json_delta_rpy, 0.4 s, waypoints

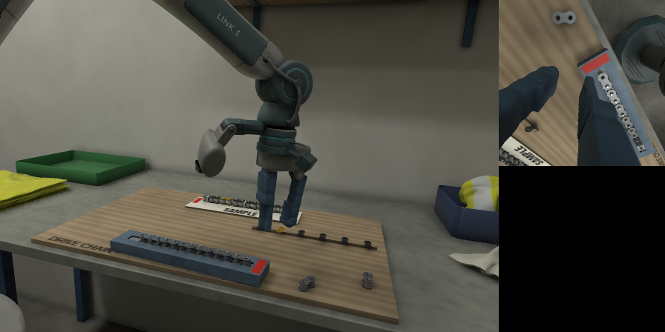R 329 -445 110, -2 4 -100, -51 86 5, 30. Base. Camera -247 -481 345, 97 13 -22, 14 -99 5

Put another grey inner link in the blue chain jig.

{"arm": {"position": {"x": -0.4, "y": -107.4, "z": -11.2}, "rotation": {"roll": -1.3, "pitch": -0.4, "yaw": -25.5}, "grip": 0.35}}
